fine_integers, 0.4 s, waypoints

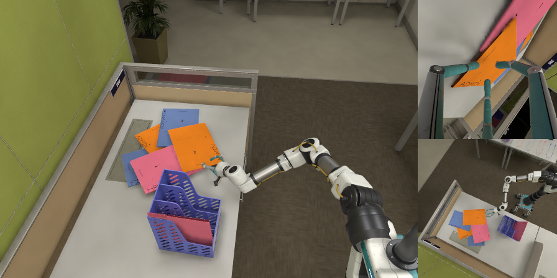R 591 -692 70, 51 -65 -56, 34 -44 83, 40, tips 0 -26 200, 23 13 199, -23 14 200. Base. Camera 480 373 1452, 6 -67 -74, -100 -5 -4
59132,-69181,7044,20730,7139,3828,4000,0,-2614,19960,2292,1327,19941,-2289,1350,19963,0,0,0

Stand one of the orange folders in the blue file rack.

61472,-71423,3071,20792,6772,3613,3991,0,-2597,19963,2298,1334,19935,-2282,1350,19968,-15,-15,-2
